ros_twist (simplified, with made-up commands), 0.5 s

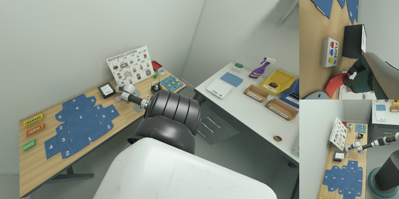R 483 -562 844, 25 -62 -74, 94 34 3, 0, tips 17 41 124, 16 55 125, 7 45 63, -10 42 56, -22 41 51. Base. Head -69 54. Camera 18 -74 1553, 22 -55 -81, -93 -37 0

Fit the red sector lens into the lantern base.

twist: {linear: {x: -0.001, y: 0.000, z: 0.052}, angular: {x: 0.00, y: 0.00, z: 0.00}}
gripper: {position: 0.000}
thumb: {thumb_x: 0.000, thumb_y: 0.000, thumb_z: 0.000}
index: {index_x: 0.000, index_y: 0.000, index_z: 0.000}
middle: {middle_x: 0.000, middle_y: 0.000, middle_z: 0.000}
ring: {ring_x: 0.000, ring_y: 0.003, ring_z: -0.002}
little: {little_x: 0.000, little_y: 0.000, little_z: 0.000}
cmd_vel: {linear: {x: 0.000, y: 0.000}, angular: {z: 0.000}}
head: {pan: 0.00, tilt: 0.00}
